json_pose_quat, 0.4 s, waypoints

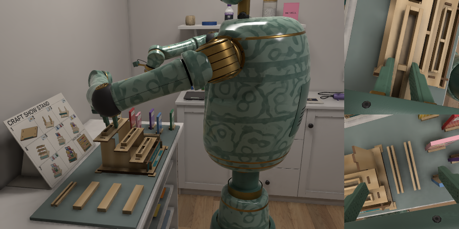R 554 -209 240, 33 10 -94, 27 -96 0, 110. L 524 83 199, 10 -36 -93, -96 -28 0, 24. Base. Camera -238 1067 636, 43 -85 -31, -90 -44 -2
{"right": {"position": [0.554, -0.209, 0.240], "rotation": [0.025, -0.975, -0.135, -0.174], "gripper": 0.110}, "left": {"position": [0.524, 0.083, 0.199], "rotation": [0.114, 0.786, -0.589, 0.149], "gripper": 0.024}, "base": [0.000, 0.000, 0.000]}

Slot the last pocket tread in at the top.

{"left": {"position": [0.546, 0.020, 0.194], "rotation": [0.114, 0.785, -0.589, 0.153], "gripper": 0.000}}
